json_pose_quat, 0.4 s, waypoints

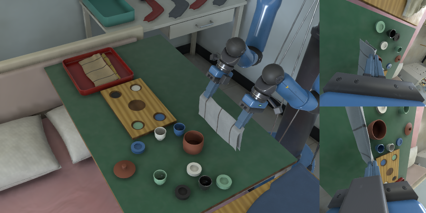R 501 -35 179, 47 2 -88, 88 4 47, 3. L 492 165 179, 47 2 -88, 88 4 47, 3. Base. Camera 1203 822 1097, -36 -65 -67, -88 47 2
{"right": {"position": [0.501, -0.035, 0.179], "rotation": [0.167, 0.673, 0.700, 0.172], "gripper": 0.003}, "left": {"position": [0.492, 0.165, 0.179], "rotation": [0.168, 0.671, 0.701, 0.173], "gripper": 0.003}, "base": [0.000, 0.000, 0.000]}

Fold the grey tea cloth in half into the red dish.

{"right": {"position": [0.500, -0.035, 0.179]}, "base": [0.001, -0.021, -0.002]}
